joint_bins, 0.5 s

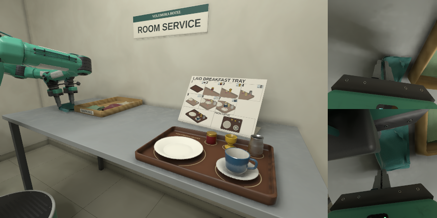R joints 80 6 -102 98 -109 82 -88, 486 80 44, 12 -4 -99, 5 -100 5, 2. L joints 70 28 -84 92 -104 84 66, 590 88 44, -3 -7 -100, 6 -100 7, 9. Torso joints 665. Base. Camera -174 -1210 335, 83 49 -25, 51 -86 0

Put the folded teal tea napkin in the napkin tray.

131 130 130 131 131 130 128 1 131 128 130 130 130 131 130 10 128 128 128 128
